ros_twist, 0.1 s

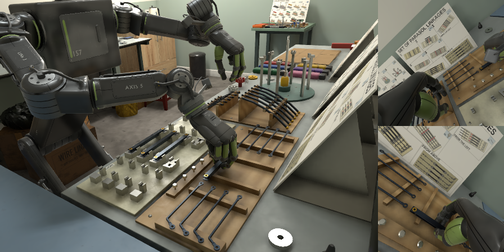R 638 -72 24, 0 0 -100, 100 0 0, 8, tips 15 35 124, 24 58 125, 6 58 125, -10 40 65, -21 39 59. L 542 160 174, 0 0 -100, -100 -1 0, 14, tips 15 -32 124, 24 -61 125, 6 -61 125, -10 -40 66, -21 -39 59. Base. Camera 934 -618 420, -52 74 -43, 83 56 -6

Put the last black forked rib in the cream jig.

right_twist: {linear: {x: 0.004, y: -0.003, z: 0.018}, angular: {x: 0.00, y: 0.00, z: 0.00}}
right_gripper: {position: 0.000}
right_thumb: {thumb_x: 0.000, thumb_y: 0.000, thumb_z: 0.000}
right_index: {index_x: 0.000, index_y: 0.000, index_z: 0.000}
right_middle: {middle_x: 0.000, middle_y: 0.000, middle_z: 0.000}
right_ring: {ring_x: 0.000, ring_y: 0.000, ring_z: -0.013}
right_little: {little_x: 0.001, little_y: 0.000, little_z: -0.013}
left_twist: {linear: {x: 0.000, y: 0.000, z: 0.000}, angular: {x: 0.00, y: 0.00, z: 0.00}}
left_gripper: {position: 0.014}
left_thumb: {thumb_x: 0.000, thumb_y: 0.000, thumb_z: 0.000}
left_index: {index_x: 0.000, index_y: 0.000, index_z: 0.000}
left_middle: {middle_x: 0.000, middle_y: 0.000, middle_z: 0.000}
left_ring: {ring_x: 0.000, ring_y: 0.000, ring_z: 0.000}
left_little: {little_x: 0.000, little_y: 0.000, little_z: 0.000}
cmd_vel: {linear: {x: 0.000, y: 0.000}, angular: {z: 0.00}}
